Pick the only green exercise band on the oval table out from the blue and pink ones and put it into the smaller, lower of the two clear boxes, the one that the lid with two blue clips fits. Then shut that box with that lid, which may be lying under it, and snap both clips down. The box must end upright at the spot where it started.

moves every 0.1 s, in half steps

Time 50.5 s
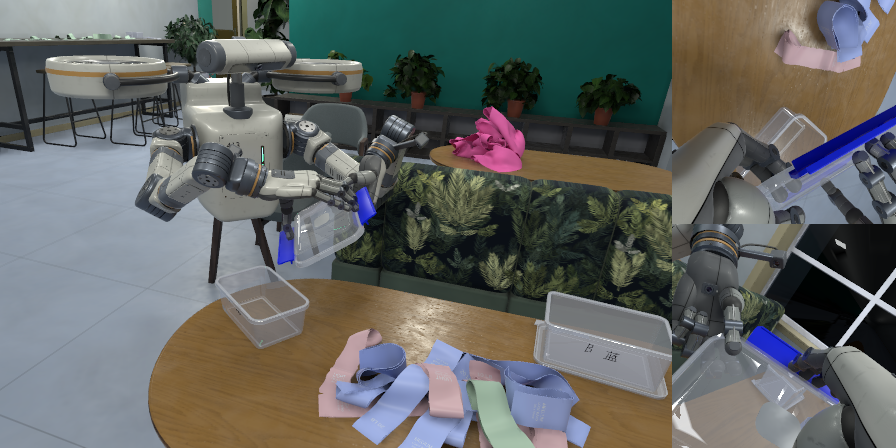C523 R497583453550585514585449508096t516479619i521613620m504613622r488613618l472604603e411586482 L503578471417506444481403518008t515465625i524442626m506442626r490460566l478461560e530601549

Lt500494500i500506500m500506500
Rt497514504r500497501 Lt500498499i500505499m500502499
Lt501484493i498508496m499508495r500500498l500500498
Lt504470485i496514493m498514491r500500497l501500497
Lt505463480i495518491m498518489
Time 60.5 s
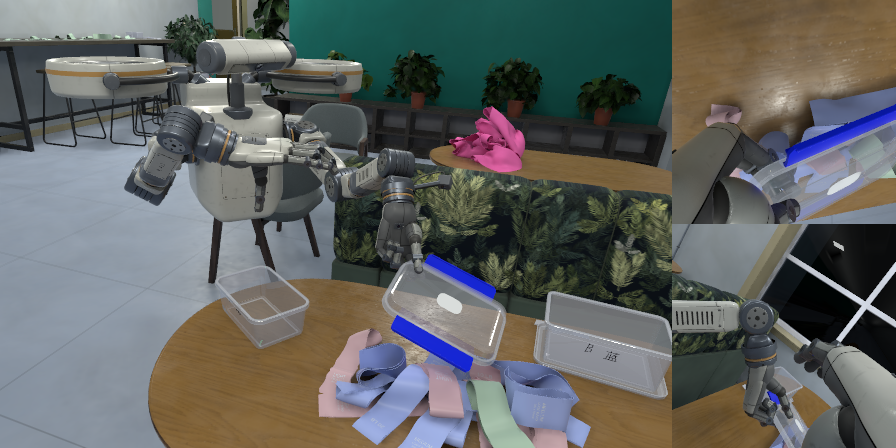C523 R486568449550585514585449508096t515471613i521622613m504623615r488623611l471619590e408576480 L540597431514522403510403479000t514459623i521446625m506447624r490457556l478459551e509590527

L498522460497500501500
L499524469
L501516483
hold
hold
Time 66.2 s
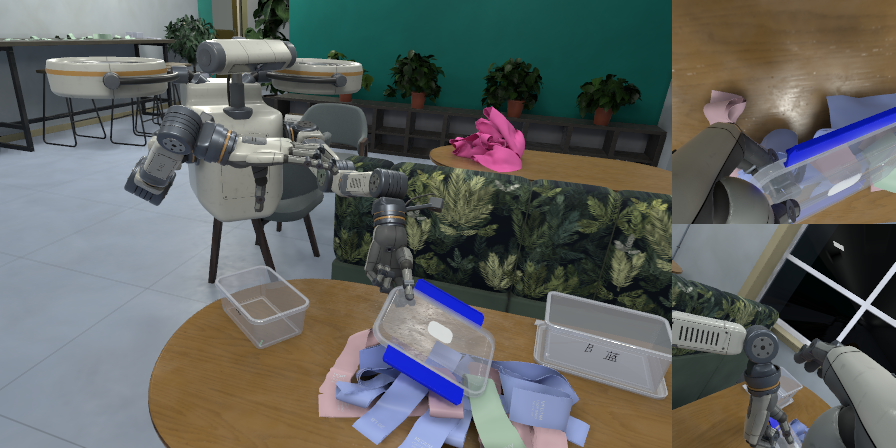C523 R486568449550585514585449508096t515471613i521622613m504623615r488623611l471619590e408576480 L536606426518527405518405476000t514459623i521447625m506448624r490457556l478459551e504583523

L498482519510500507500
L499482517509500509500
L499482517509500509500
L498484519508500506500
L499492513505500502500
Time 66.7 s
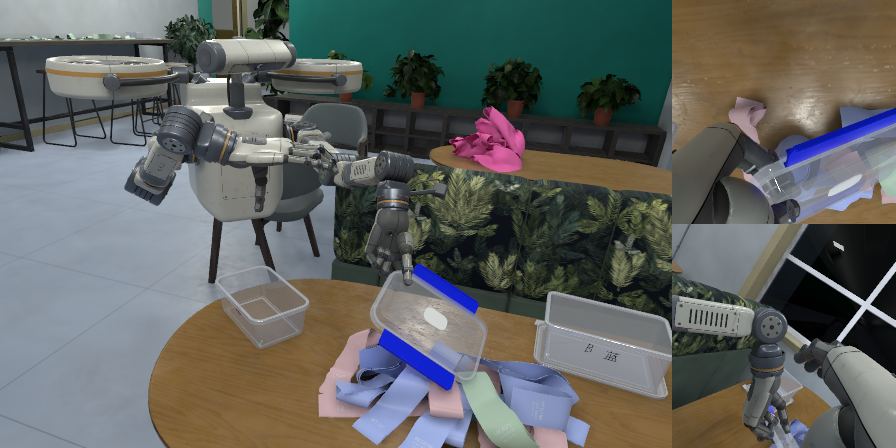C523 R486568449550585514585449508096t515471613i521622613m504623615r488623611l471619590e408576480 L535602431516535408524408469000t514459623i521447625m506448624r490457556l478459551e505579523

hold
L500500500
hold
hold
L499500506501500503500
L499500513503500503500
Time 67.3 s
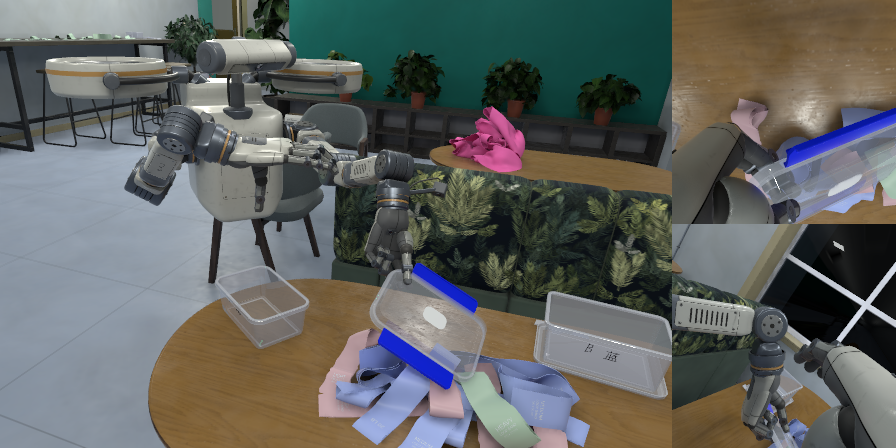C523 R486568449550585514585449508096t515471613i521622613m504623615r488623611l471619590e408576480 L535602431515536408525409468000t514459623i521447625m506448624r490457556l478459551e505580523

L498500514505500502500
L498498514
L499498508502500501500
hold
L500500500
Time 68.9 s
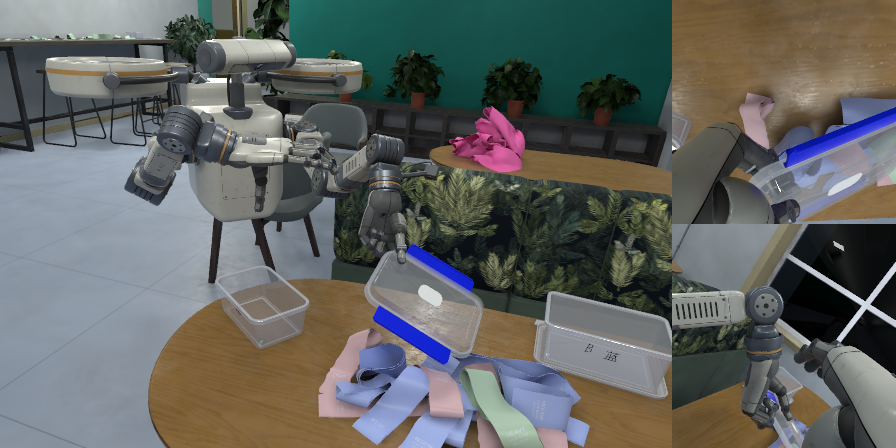C523 R486568449550585514585449508096t515471613i521622613m504623615r488623611l471619590e408576480 L532594434517530406521406473000t514459623i521447625m506448624r490457556l478459551e501587523

L508512477495500496500
L515522456491502491500e514484504
L516528455489502491500e518484504
L515528463490502493500e515484505
L511536474494502495500e514494504
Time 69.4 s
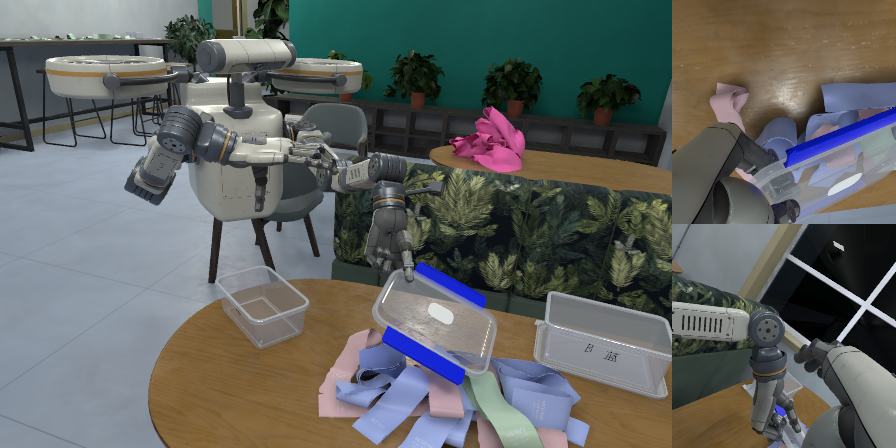C523 R486568449550585514585449508096t515471613i521622613m504623615r488623611l471619590e408576480 L535599425517523404515403480000t514459623i521447625m506448624r490457556l478459551e504583523

L508540488e508508506
L502542495498500499500e506520507
L502538496e506518507
L501516503502500501500
L500492511505500504500
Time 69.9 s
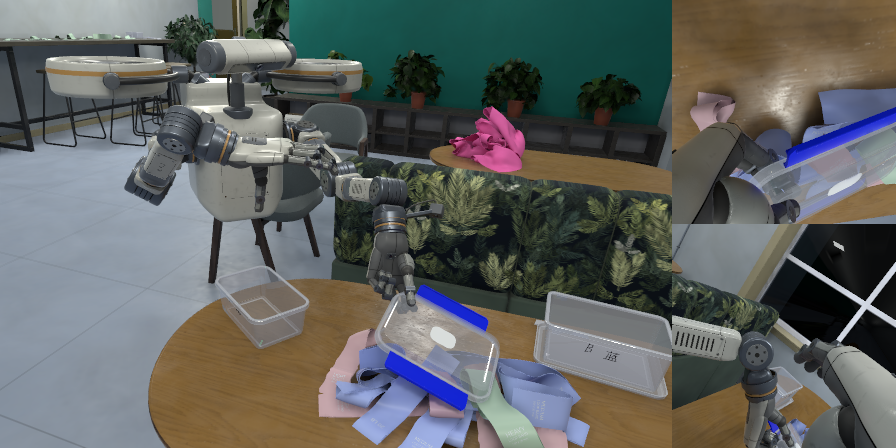C523 R486568449550585514585449508096t515471613i521622613m504623615r488623611l471619590e408576480 L536608424517522404514403480000t514459623i521447625m506448624r490457556l478459551e506585524

L498482514508500506500
L500484515508500506500
L500482515508500506500
L498482514508500506500
L496484514508500506500
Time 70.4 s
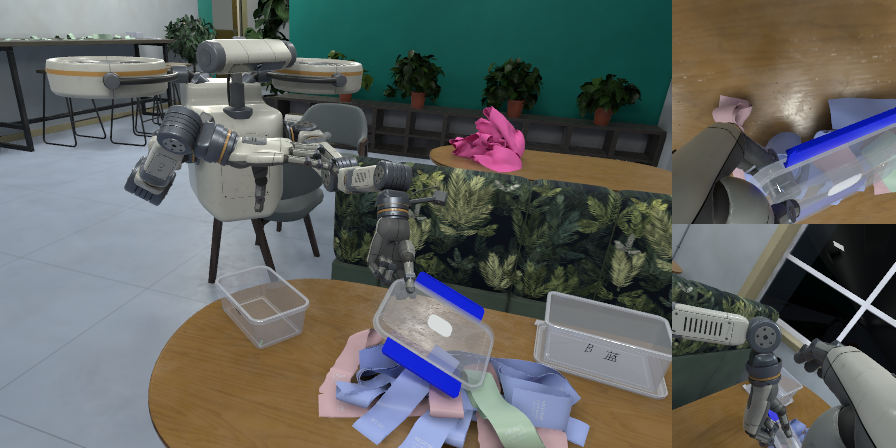C523 R486568449550585514585449508096t515471613i521622613m504623615r488623611l471619590e408576480 L536604428516530406519406473000t514459623i521447625m506448624r490457556l478459551e506582524

L497486516508500506500
L499486517507500503500
L499484517507500503500
L497486516506500505500
L496486514506500505500
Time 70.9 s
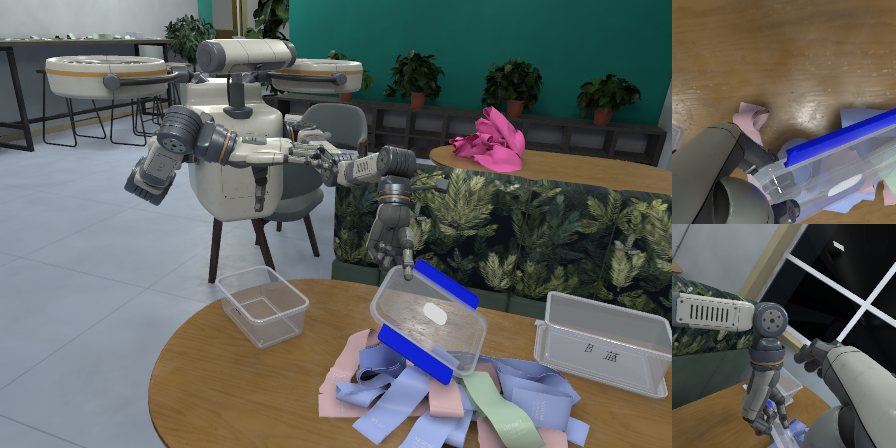C523 R486568449550585514585449508096t515471613i521622613m504623615r488623611l471619590e408576480 L535600433514537408524409467000t514459623i521447625m506448624r490457556l478459551e506579524

L499494508
L498498504
hold
hold
hold
L497492501498500499500
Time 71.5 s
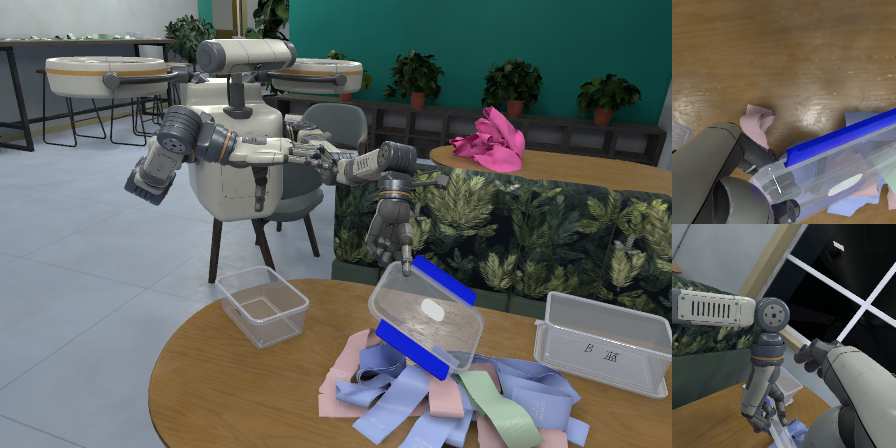C523 R486568449550585514585449508096t515471613i521622613m504623615r488623611l471619590e408576480 L535599434513539409525410465000t514459623i521447625m506448624r490457556l478459551e506579524

L495484502495500498500
L490478507494500495500
L487478514494500495500
L487478518494500495500
L488478517494500495500
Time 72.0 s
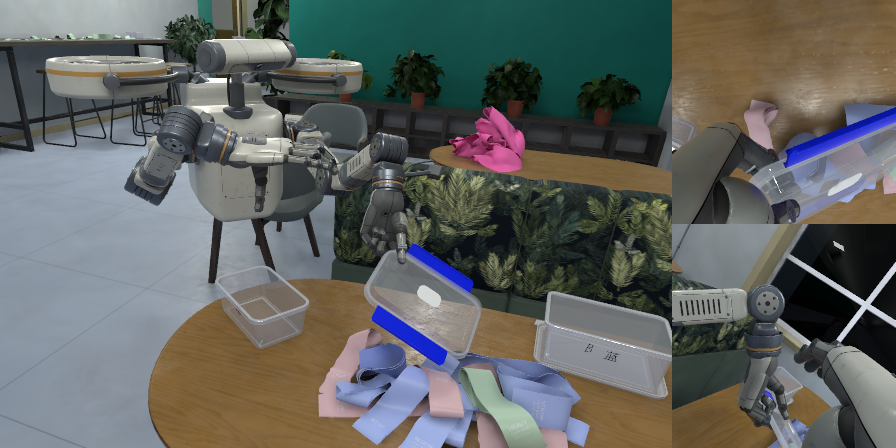C523 R486568449550585514585449508096t515471613i521622613m504623615r488623611l471619590e408576480 L532594436515534407521407470000t514459623i521447625m506448624r490457556l478459551e503586523

L493486510
hold
L500500500
hold
L502500496
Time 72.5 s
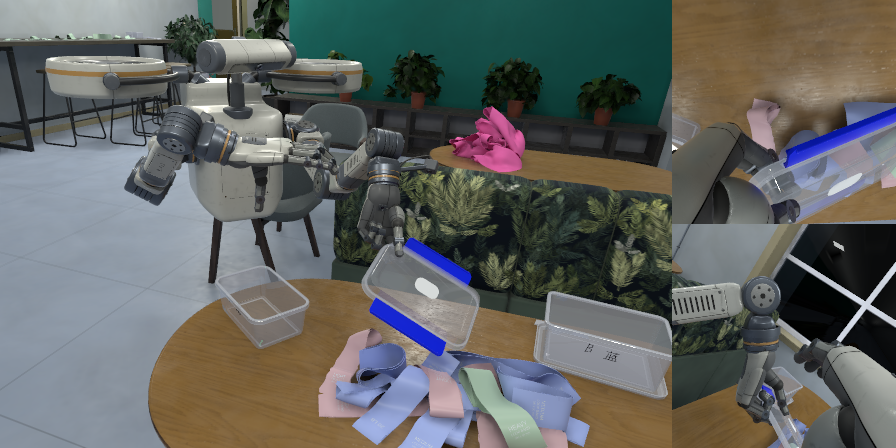C523 R486568449550585514585449508096t515471613i521622613m504623615r488623611l471619590e408576480 L531592438515532406520406471000t514459623i521447625m506448624r490457556l478459551e502588524

L510506478498500499500
L518512460497500497500
L520516456498500495500
L518520464496500494500e517462501
L512528479e517490506
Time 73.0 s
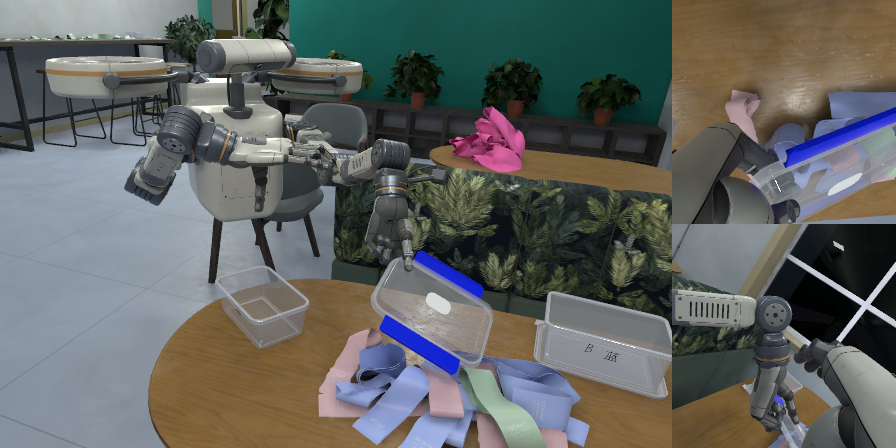C523 R486568449550585514585449508096t515471613i521622613m504623615r488623611l471619590e408576480 L535595429516530406517405473000t514459623i521447625m506448624r490457556l478459551e505579523

L508538488496500498500
L504540491
L502536495498500499500
L499516502502500501500
L497494507505500502500
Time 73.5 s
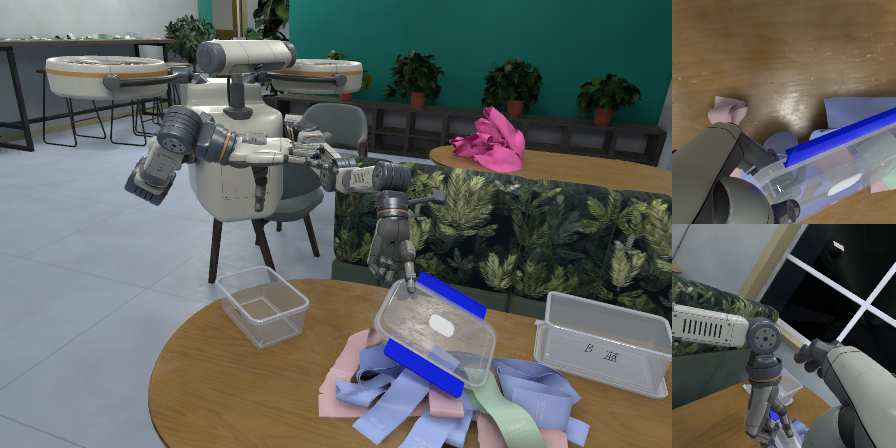C523 R486568449550585514585449508096t515471613i521622613m504623615r488623611l471619590e408576480 L536604427516529406516405474000t514459623i521447625m506448624r490457556l478459551e506582524

L495484511506500505500
L494486513506500505500
L494486513506500505500
L495488511507500503500
L497494507
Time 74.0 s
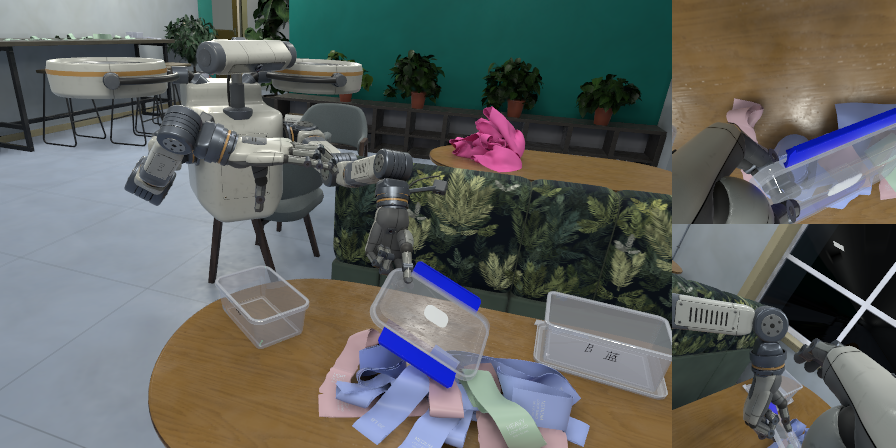C523 R486568449550585514585449508096t515471613i521622613m504623615r488623611l471619590e408576480 L535601430515535408521408468000t514459623i521447625m506448624r490457556l478459551e506579524

hold
L500500500
hold
hold
L497490507498500499500
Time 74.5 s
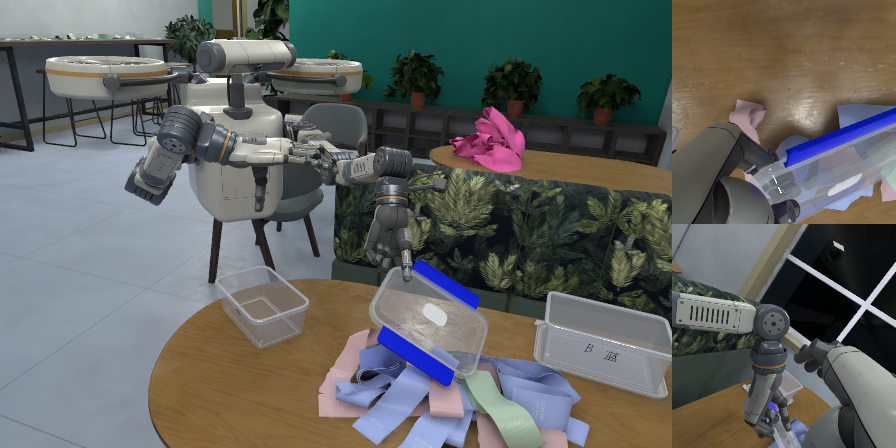C523 R486568449550585514585449508096t515471613i521622613m504623615r488623611l471619590e408576480 L535600431515536408520408468000t514459623i521447625m506448624r490457556l478459551e505579524

L491480516496500498500
L488468523495502498500
L487460525494504495500
L485464528494514493500
L482472529493524490500e510532511
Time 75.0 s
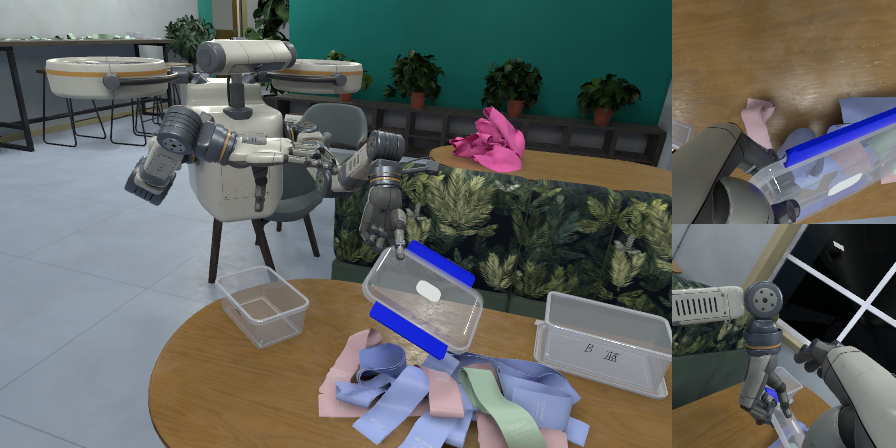C523 R486568449550585514585449508096t515471613i521622613m504623615r488623611l471619590e408576480 L531592437511531406515406471000t514459623i521447625m506448624r490457556l478459551e503588524

L483480532494530489500e525532518
L483486534495532487500e532528521
L483486534495534487500e527524519
L481486533494536489500e518520514
L482486531496534489500e516514514
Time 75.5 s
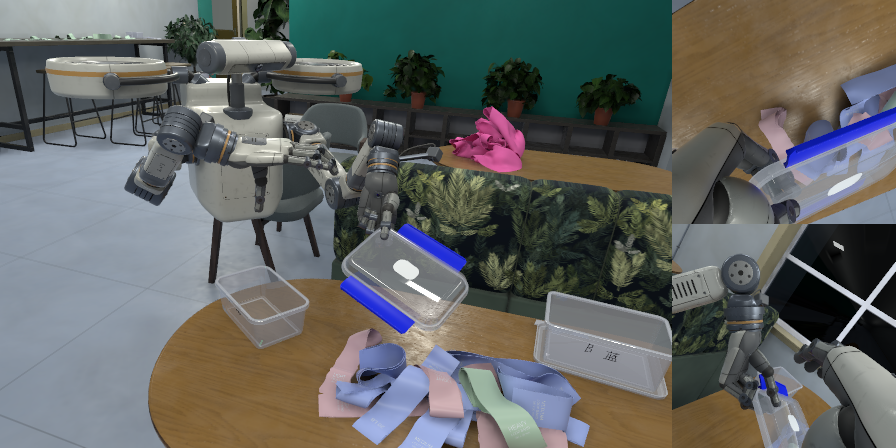C523 R486568449550585514585449508096t515471613i521622613m504623615r488623611l471619590e408576480 L525587446485526405496403474000t514459623i521447625m506448624r490457556l478459551e509595529

L483484532495534487500e529506518
L482486529495534487500e541504525
L482486531496536489500e544500529
L477484531496536489500e538494524
L475484531494536489500e527496519
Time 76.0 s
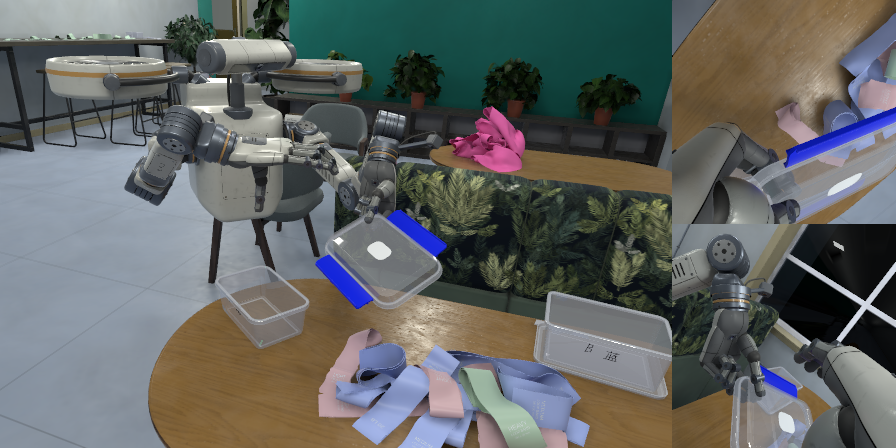C523 R486567449550585514585449508096t515471613i521622613m504623615r488623611l471619590e408576480 L519583455458525413477404483000t514459623i521447625m506448624r490457556l478459551e519596535

R505504498497500501500 L472486529495536487500e523496517
R512508497497502501500 L468486527495534487500e527492519
R516508498497504501500 L466482526494534489500e530484520
R515508496 L464482526494534489500e530480520
R515508496497502501500 L463484525494536489500e530476520
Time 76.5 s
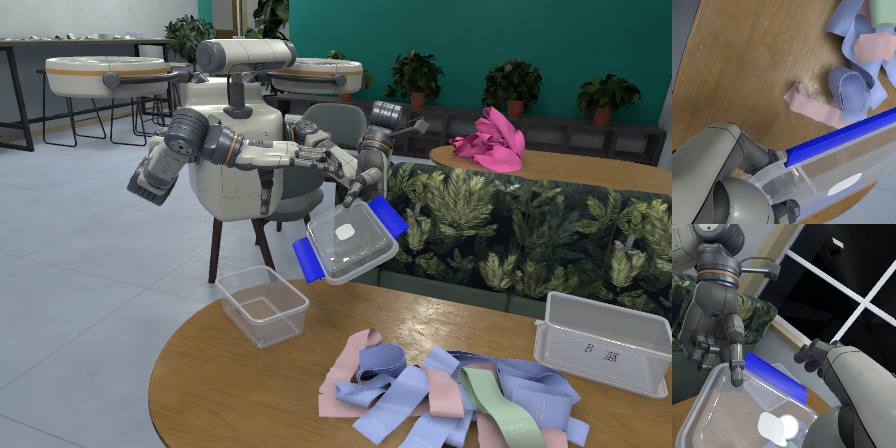C523 R489569449550586512586449508096t515471613i521622613m504623615r488623611l471619590e409576480 L509578463436528429462407498000t514459623i521447625m506448624r490457556l478459551e526593540

R512508497497502501500 L466486522496532489500e524476515
R509504500 L480490515499520493500e512484508
R503502499 L493496506499508497500e504494502
hold
hold
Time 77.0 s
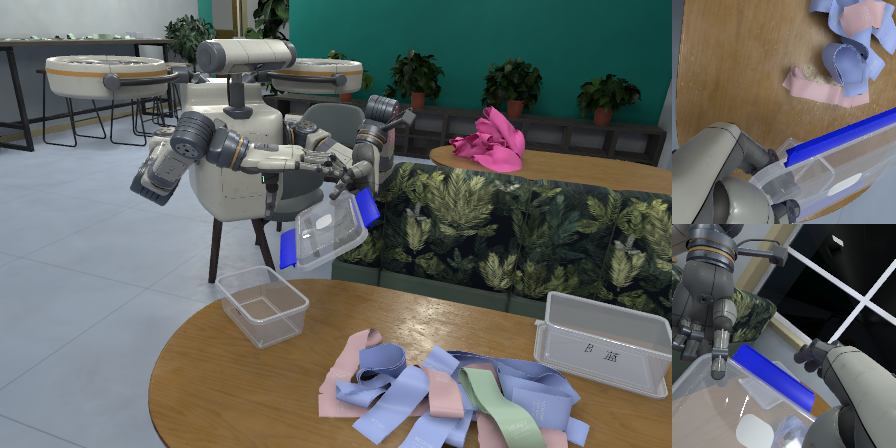C523 R491571448549586511586450508096t515471613i521622613m504623615r488623611l471619590e410577481 L504577467427531440457410506000t514459623i521447625m506448624r490457556l478459551e530590542

R510518502498502499500
R522536505498504499500
R524542504498504499500
R522536505498504499500
R518530504
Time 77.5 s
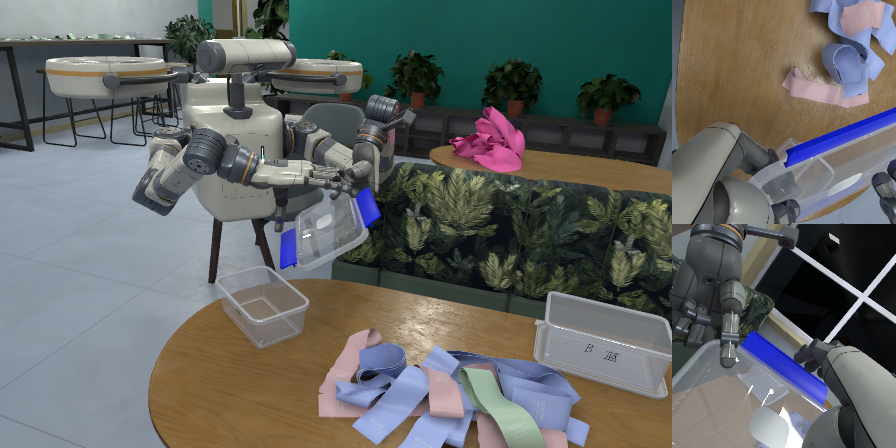C523 R495578449550586508586449506096t515471613i521622613m504623615r488623611l471619590e411583481 L504577467427531439458410506000t514459623i521447625m506448624r490457556l478459551e530590542

R513524501
R511522500
R513520501
R508512501
hold
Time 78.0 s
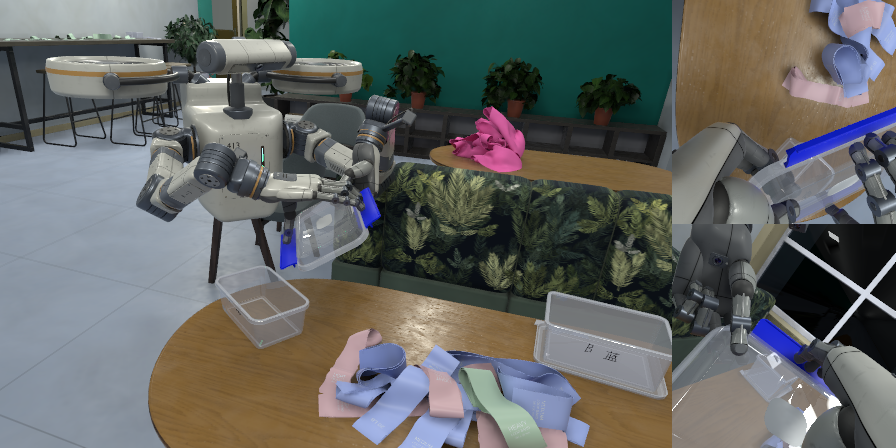C523 R499584449550586508586449505096t515471613i521622613m504623615r488623611l471619590e412586482 L504577467427531439458410506000t514459623i521447625m506448624r490457556l478459551e530590542

hold
Rt500504502i500495504m500493504r500495504l501496504
Rt500510506i500489508m500488508r500489508l501490508
Rt500510507i500489508r500489508l501490508
Ri500494504m500501500r500495503l500496503
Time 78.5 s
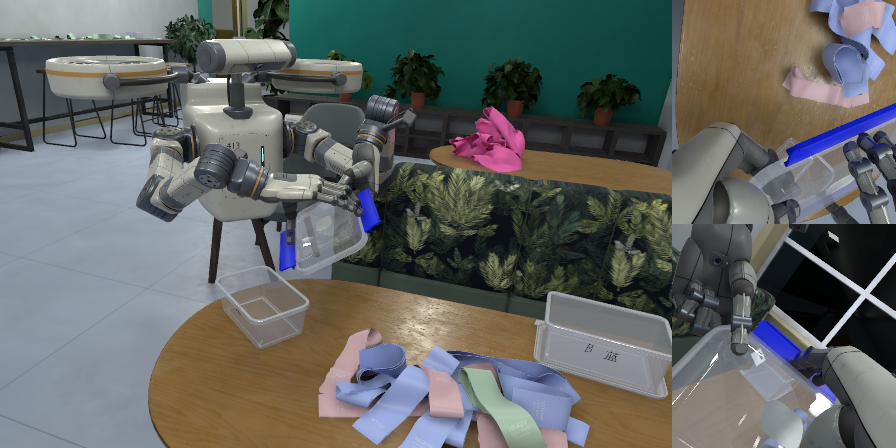C523 R499584449550586508586449505096t515476617i521616619m504615621r488614618l472610598e412586482 L504577467427531439458410506000t514459623i521446625m506448624r490457556l478459551e530590542

Rt500501501i500498500m500500499r500496502l500498502
Rt500505501i500495501m500498499r500498501
Rt500512503i499490503m500494501r500497501
Rt499513504m500494501r500497501
Rt499516505i500486506m500491504r500496501l500495503
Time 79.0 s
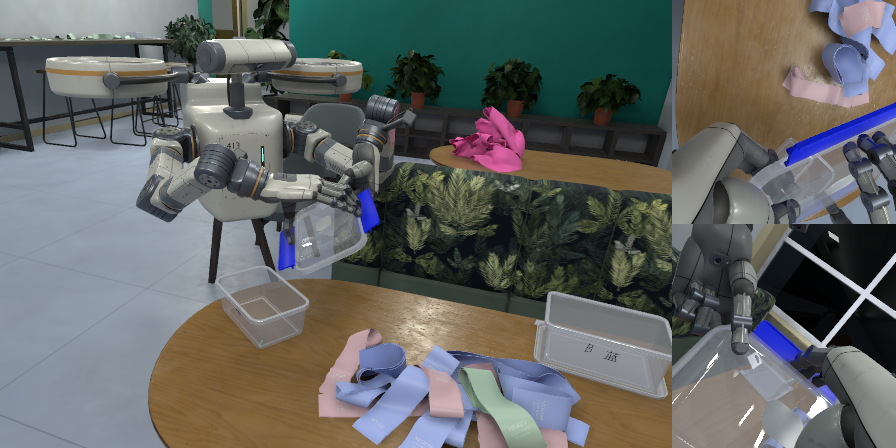C523 R499584449550586508586449505096t515478618i521615619m504615620r488613618l472609599e412586482 L504577467427531439458410506000t514459623i521447625m506448624r490457556l478459551e530590542

Rt499516505m500491504
hold
Rr500497501
Rt498517505
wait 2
Lt501485494i499510495m499508495
Lt501500500i500501500m500501500
Lt500502500i500498500m500498500
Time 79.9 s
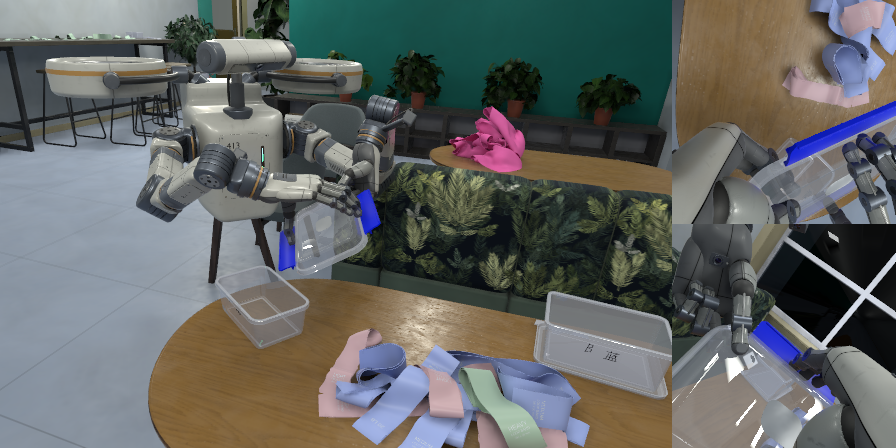C523 R498584449550586508586449505096t515479618i521615620m504614622r488613618l472604602e412586482 L504577467427531439458410506000t514460623i521445625m505448624r490457556l478459551e530590542

Lt500504500i500496500m501496500
Rt497515504r501496501 Lt500510500i500489500m500488500r500501502l500501501
Lt500522501i500482500m500476500r500502506l501503503
Lt500519501i501481500m500478500r500501504l501502505
Lt500512500i502489500m500488500r500503504l500501503
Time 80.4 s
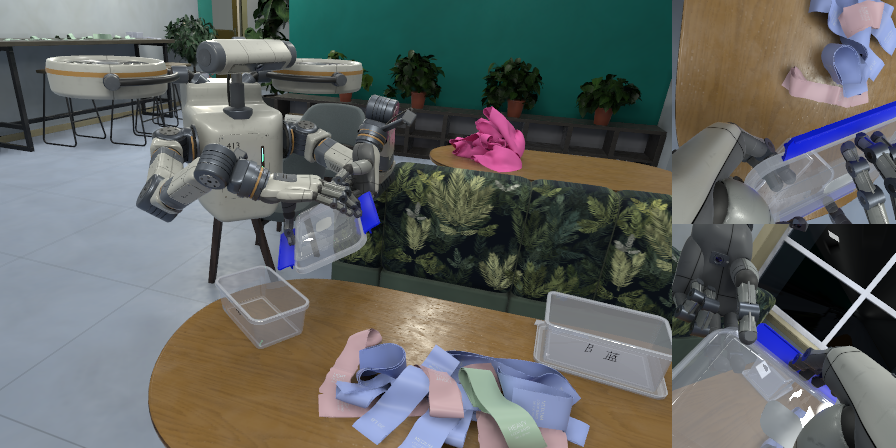C523 R499584449550586508586449505096t515479618i521614620m504614622r488613618l472604602e412586482 L504576467427530439458410506037t515479624i522428625m506426625r490459560l479461554e530590542

Lr500501505l500500502
Lm500501501l500499503
hold
Lr500500502l500500503
R497502497 L506498505
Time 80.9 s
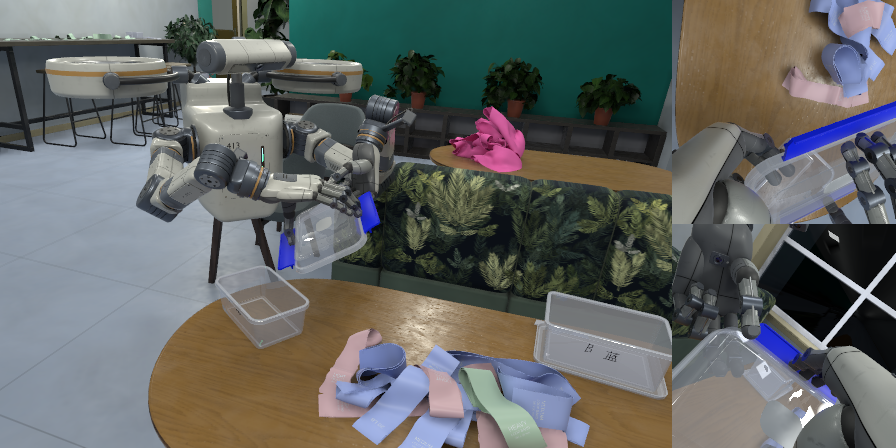C523 R499584449550586508586449505096t515479618i521614620m504614622r488613618l472604602e412586482 L504577467427530439458410506044t515482624i524424625m506423625r490460565l478460558e530590542

R491506491 L518492514r500500501e520490520
R485508489 L528488521t500512501i500488500m500488500e531478529
R485508489 L529488519500504496500t500524501i500476500m500476500l501500501e527476528
R471506487 L530496507496512485500t501527499i500472499m500472500e525470527
R442504487499504502500t497514504i500488504m501491502r500495502 L528508486492522468500t501519497e516464514
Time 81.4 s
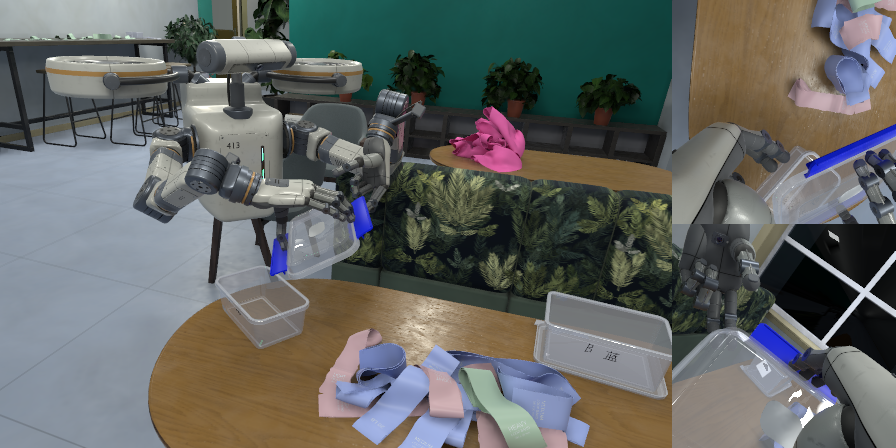C523 R494586447550586508586449505096t515479618i521614620m504614622r488613618l472604602e409587481 L510575470426534442453412509087t515503625i524402626m506402626r490460566l479461560e536584549

R418500487498506504500 L526516472489530456500
R405498486498506504500e424512499 L525520465487536450500t500504499
R400494488499508502500 L525522463485538450500
R401494491501508503500 L523520464485536450500
R400490494500508504500r500494502 L524522462486536448500
